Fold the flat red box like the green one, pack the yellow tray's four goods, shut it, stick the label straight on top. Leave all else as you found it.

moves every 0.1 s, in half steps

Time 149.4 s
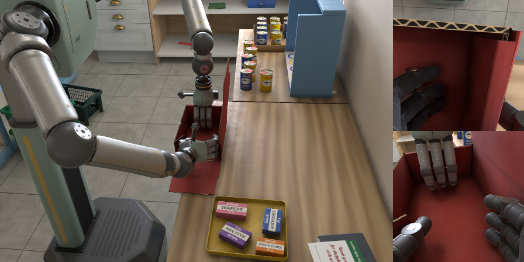C535 R491698511526534590596500473064t500458645i523539647m500540647r477540647e423620414 L495704555500600498515502599035t500529645i523470645m500476645r477476645e481588614

R474490406500478500500
R466486392500488500500i500502499e472460467
R465482390502500500500
R467480399506508499500
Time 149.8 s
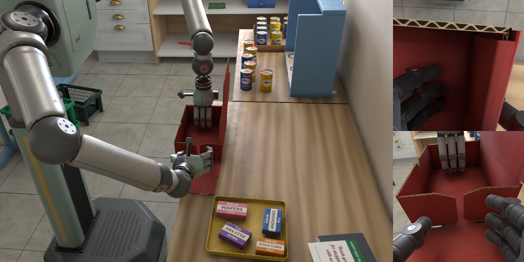C535 R486696493517534593598500482064t500458645i523540647m500540647r477540647e417612407 L495704555500600498515502599035t500529645i523471645m500476645r477476645e481588614

R475488429506510499500i500499500
R490494469i500499500
R498498491
hold
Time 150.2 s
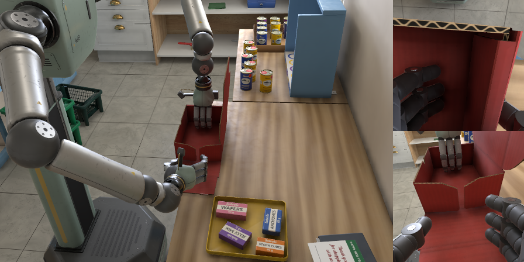C535 R482693480522531593597500477064t500458645i523540646m500540647r477540647e410610403 L495704555500600498515502599035t500529645i523471645m500476645r477476645e481588614

hold
R458500505502516498500
R414500508507532497500
R386500507509542496500
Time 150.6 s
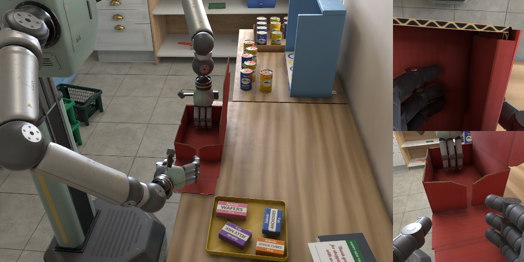C535 R476694480529529591595500470064t500458645i523540646m500540647r477540647e399610400 L495704555499600498515502599035t500529645i523471645m500476645r477476645e481588614

R387500512511546494500e415494485
R402504515510546494500
R424512520507544495500
R444530533507542497500
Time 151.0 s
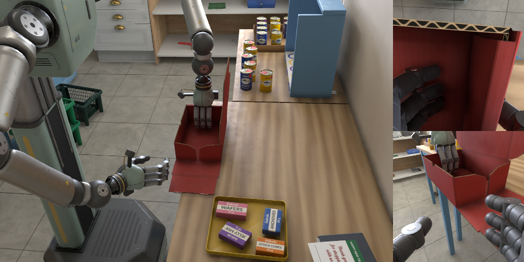C535 R453694483562522576578499437064t500458645i523540646m500540647r477540647e385611399 L495704555500600498515502599035t500529645i523471645m500476645r477476645e481588614

R458550542505538497500
R479568538503528497500
R499578531500518498500
R515580526500512500500e517584551
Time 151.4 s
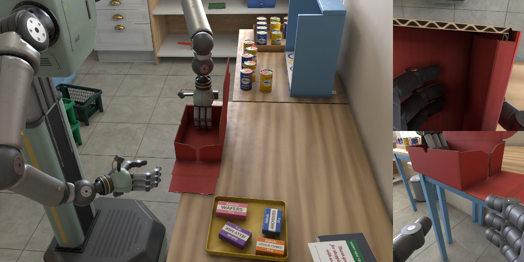C535 R447705489576519563564500423064t500458645i523540646m500540647r477540647e385630407 L495704555500600498515502599035t500529645i523471645m500476645r477476645e481588614

R528572521500508500500e520566547
R552546514e526542532
R570520509e531518517
R561498503
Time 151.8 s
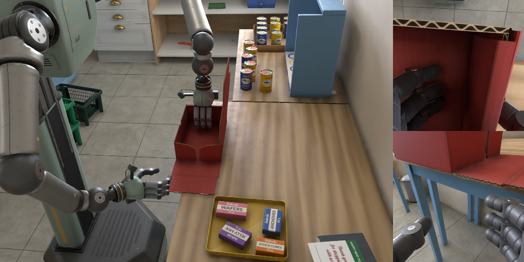C535 R458718493579518559560500420064t500458645i523540646m500540647r477540647e391640415 L495704555500600498515502599035t500529645i523471645m500476645r477476645e481588614

R537484500
R515466497498500500500
R504452499495500497500
R503452505487494485500
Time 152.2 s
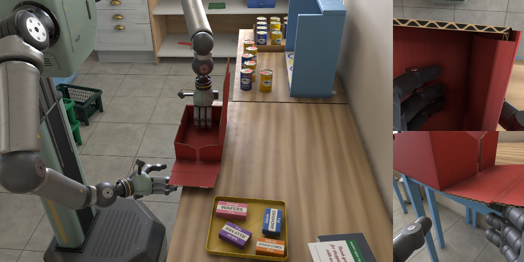C535 R463714492579519559560499420064t500458645i523540646m500540647r477540647e392636412 L495704555500600498515502599035t500529645i523471645m500476645r477476645e481588614

R508458510477490472500
R511466517469486464500i500501500
R512472521463486465500e523490499
R511478525461486471500
